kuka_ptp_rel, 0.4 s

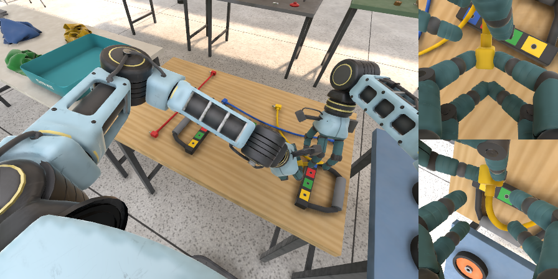R joints 85 4 -87 45 95 -110 23, 509 -73 145, -39 -10 -91, 86 31 -40, 40, tips 19 -28 131, 19 28 131, -19 29 130, -19 -29 131. L joints 89 30 -107 116 -137 53 -48, 477 -28 113, 51 -39 -77, -81 -52 -27, 10, tips 19 10 129, 19 -16 130, -19 -4 130, -19 5 130. Torso joints 715. Base. Camera 120 38 589, 53 31 -79, 51 -86 0

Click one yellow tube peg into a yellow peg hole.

R: PTP_REL {A1 3.16, A2 3.13, A3 2.01, A4 3.65, A5 0.07, A6 -1.43, A7 2.46}
R: GRIP(40.7)
L: PTP_REL {A1 1.53, A2 4.40, A3 -0.98, A4 2.41, A5 3.38, A6 -1.42, A7 -3.84}
L: GRIP(0.0)
